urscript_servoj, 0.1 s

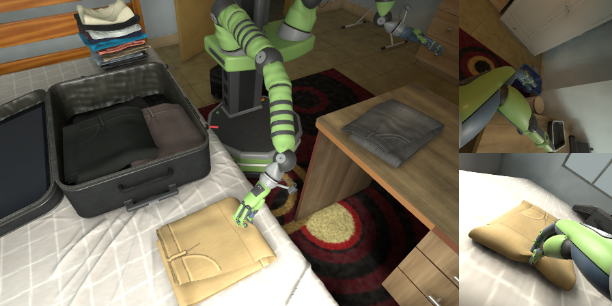R joints 0 92 -57 39 -15 44 102, 811 -510 21, 9 -17 -98, 7 -98 18, 12, tips 14 43 144, 22 67 143, 6 73 143. L joints -4 26 -37 137 5 -58 104, 602 494 351, 99 -6 -11, -1 -90 43, 118, tips 15 27 141, 23 -110 144, 6 -110 144. Torso joints 378. Camera 1287 -835 935, -63 32 -71, 46 89 0
servoj([-0.0041, 1.6124, -0.9913, 0.6811, -0.2601, 0.7737, 1.7729]) # right
rq_move(228) # right
set_thumb([0.014, 0.043, 0.144]) # right
set_index([0.022, 0.067, 0.143]) # right
set_middle([0.006, 0.073, 0.143]) # right
servoj([-0.0723, 0.4527, -0.6377, 2.3862, 0.0811, -1.0080, 1.8075]) # left
rq_move(0) # left
set_thumb([0.015, 0.027, 0.141]) # left
set_index([0.023, -0.110, 0.144]) # left
set_middle([0.006, -0.110, 0.144]) # left
set_torso([0.378])

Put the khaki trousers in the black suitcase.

servoj([-0.0494, 1.6120, -0.9928, 0.7193, -0.2590, 0.7830, 1.7910]) # right
rq_move(255) # right
set_thumb([0.018, 0.074, 0.137]) # right
set_index([0.021, 0.049, 0.138]) # right
set_middle([0.006, 0.063, 0.141]) # right
